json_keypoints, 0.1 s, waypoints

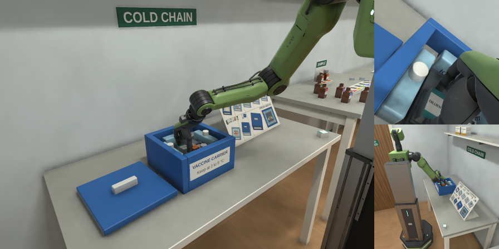R 386 -457 118, -3 4 -100, 27 -96 -4, 30, tips 15 15 124, 15 75 126, 7 45 62, -10 43 55. Base. Camera 662 294 548, -34 -86 -39, -93 38 -4
{"arm": {"points": [389.1, -462.0, 237.7, 379.3, -433.3, 119.0, 392.7, -481.6, 116.7], "thumb": [15.0, 14.7, 124.3], "index": [15.2, 74.6, 125.6], "middle": [6.6, 45.2, 62.2], "ring": [-9.9, 43.5, 55.3]}, "base": [0.0, 0.0, 0.000]}

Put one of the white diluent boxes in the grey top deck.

{"arm": {"points": [387.8, -460.2, 236.8, 378.7, -432.4, 117.7, 392.3, -481.8, 116.1], "thumb": [15.0, 13.7, 124.3], "index": [15.2, 76.6, 125.6], "middle": [6.6, 44.3, 63.0], "ring": [-9.8, 42.5, 56.1]}, "base": [0.0, 0.0, -0.001]}
